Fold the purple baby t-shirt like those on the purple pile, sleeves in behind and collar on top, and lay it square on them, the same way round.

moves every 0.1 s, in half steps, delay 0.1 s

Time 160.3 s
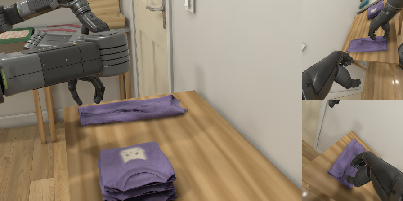C522 R451608528507600502595492529035t515522624i521572625m504571625r487573621l472575609e478554461 L454582584500600500421500561060t515491624i521416626m504416625r488416622l473413609e362554605

R484510498500510498500
L498496500
hold
hold
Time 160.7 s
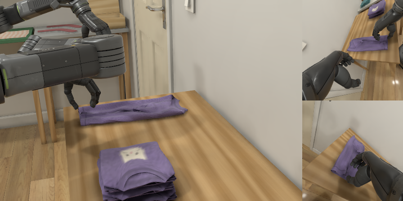C522 R448610528509600502597491523035t515522624i521572625m504571625r487573621l472575609e475556465 L454582586500600499420500560060t515491624i521416626m504416625r488416622l473413609e362554605

R500498498
hold
L500498496
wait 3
R498502498
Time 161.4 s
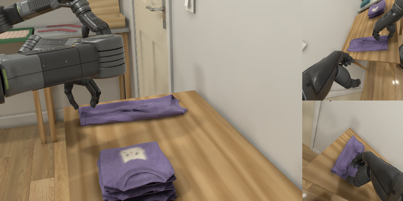C522 R448610528509600502597491523035t515522624i521572625m504571625r487573621l472575609e475556465 L454582585500600500420500560060t515491624i521416626m504416625r488416622l473413609e362554605

R498506498
R498510498
R498512498
R498514496
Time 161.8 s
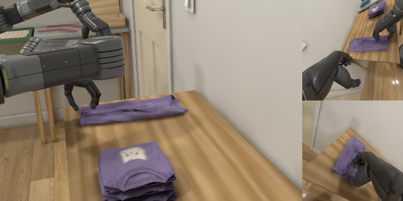C522 R448611528509600502597491523035t515522624i521572625m504571625r487573621l472575609e475557465 L454582585500600500420500560060t515491624i521416626m504416625r488416622l473413609e362554605

R498514496
R498514498
R498514498
R498514498
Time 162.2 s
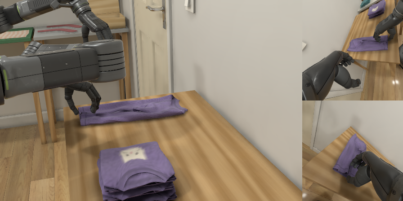C522 R448615528509600502597491523035t515522624i521572625m504571625r487573621l472575609e475559466 L454582585500600500420500560060t515491624i521416626m504416625r488416622l473413609e362554605

R500514498e498522500
R500514498e498530498
R500514496e498530498
R498510496
